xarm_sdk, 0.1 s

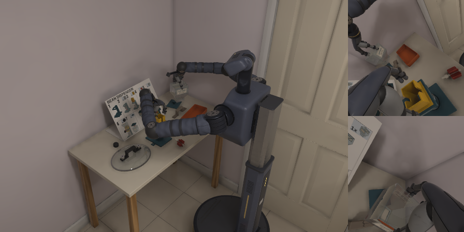R 693 -281 223, -10 -18 -98, 89 -47 -1, 85, tips 14 -4 124, 24 95 125, 7 96 126, -10 43 56, -22 42 51. L 569 85 206, 2 1 -100, 6 100 1, 77, tips 15 0 125, 24 -92 125, 6 -92 126, -10 -41 59, -22 -40 54. Base. Camera -615 1427 1441, 51 -64 -57, -78 -62 0
right.set_servo_cartesian([693.4, -281.1, 223.3, -179.6, 11.9, 62.4])
right.set_gripper_position(749)
right.move_thumb(14.5, -3.8, 123.9)
right.move_index(24.2, 95.5, 125.3)
right.move_middle(6.7, 96.3, 125.6)
right.move_ring(-9.9, 42.9, 56.0)
right.move_little(-22.0, 41.8, 51.0)
left.set_servo_cartesian([569.3, 85.4, 205.6, 179.6, 1.3, 176.7])
left.set_gripper_position(678)
left.move_thumb(14.7, -0.3, 124.6)
left.move_index(23.9, -91.7, 125.5)
left.move_middle(6.3, -92.0, 125.8)
left.move_ring(-9.7, -40.8, 59.0)
left.move_little(-22.0, -40.5, 53.9)
base.move(0.0, 0.0, 0.0)

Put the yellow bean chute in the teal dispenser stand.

right.set_servo_cartesian([693.3, -281.0, 224.0, -179.6, 11.9, 62.4])
right.set_gripper_position(617)
right.move_thumb(15.2, 21.6, 125.0)
right.move_index(22.5, 80.4, 126.4)
right.move_middle(6.1, 85.0, 125.1)
right.move_ring(-10.0, 43.1, 56.0)
right.move_little(-21.6, 41.8, 50.9)
left.set_servo_cartesian([568.2, 85.5, 230.9, 179.6, 1.3, 176.7])
left.set_gripper_position(695)
left.move_thumb(14.7, 0.0, 124.7)
left.move_index(23.9, -92.7, 125.4)
left.move_middle(6.2, -93.2, 125.7)
left.move_ring(-9.8, -40.4, 63.8)
left.move_little(-21.5, -39.9, 57.1)
base.move(0.1, 0.0, 0.0)
